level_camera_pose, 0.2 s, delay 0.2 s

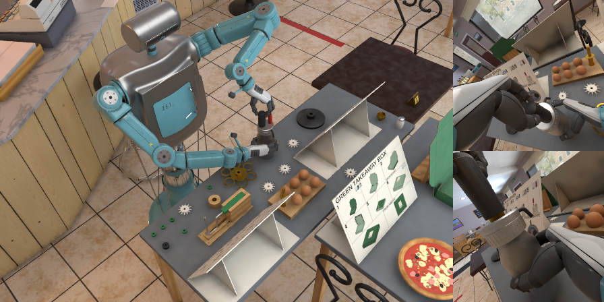R 74 1400 1346, 33 35 88, 94 -1 -35, 72, tips 15 3 124, 21 89 125, 4 91 125. L 59 1226 1338, 0 100 0, -98 0 22, 24, tips 15 -26 124, 21 -66 126, 4 -64 125. Base. Camera 1486, -5 73 68, 100 7 0
R519850586533535588594499465072t500500500i500500500m500500500 L515806585500600500402500522024t500500500i500500500m500500500 B500500500

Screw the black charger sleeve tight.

R519850586533535588594500465057t503533497i499477498m500488499 L514806584500600500401500515027t500501500i500498500m500498500
